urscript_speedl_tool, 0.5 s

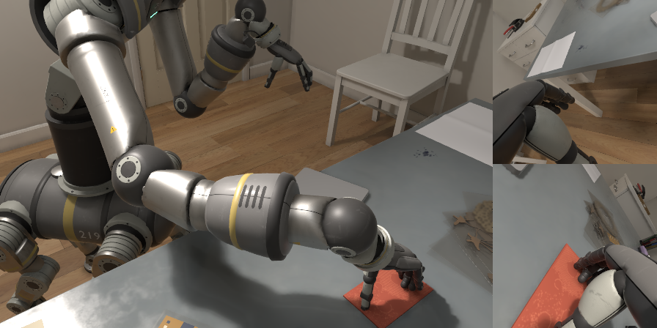R 225 547 446, 12 98 -13, 82 -3 57, 75, tips 12 -9 104, 18 86 105, 3 72 105, -10 73 102, -23 73 92. L 105 445 993, 0 100 0, -99 0 15, 81, tips 13 10 103, 18 -89 104, 3 -89 105, -11 -90 102, -24 -88 86. Camera 559, 0 57 82, 100 0 0

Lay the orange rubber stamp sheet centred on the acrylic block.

speedl(in_tool([-0.001, 0.000, -0.011, 0.00, 0.00, 0.00]), a=5) # right
rq_move(194) # right
set_thumb([0.001, 0.037, -0.009]) # right
set_index([-0.001, -0.022, -0.002]) # right
set_middle([0.000, -0.012, -0.002]) # right
set_ring([0.000, -0.004, 0.000]) # right
set_little([0.002, -0.004, 0.000]) # right
speedl(in_tool([0.000, 0.000, 0.000, 0.00, 0.00, 0.00]), a=5) # left
rq_move(0) # left
set_thumb([0.000, 0.000, 0.000]) # left
set_index([0.000, 0.000, 0.000]) # left
set_middle([0.000, 0.000, 0.000]) # left
set_ring([0.000, 0.000, 0.000]) # left
set_little([0.000, 0.000, 0.000]) # left
